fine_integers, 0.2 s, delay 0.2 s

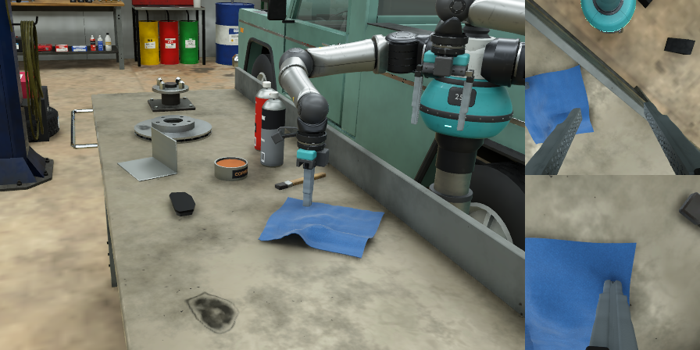R 409 -270 15, 0 0 -100, -100 -7 0, 0. L 402 1 253, 0 0 -100, -3 100 0, 80. Camera 1545 185 542, -83 -42 -36, -46 89 3
40854,-27026,1511,22910,-21449,-52,0,40197,136,25255,-444,31403,-11,8000

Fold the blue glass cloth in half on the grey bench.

45267,-28318,4556,23268,-21026,38,4000,42152,-2463,21542,-7408,30526,-9,8000
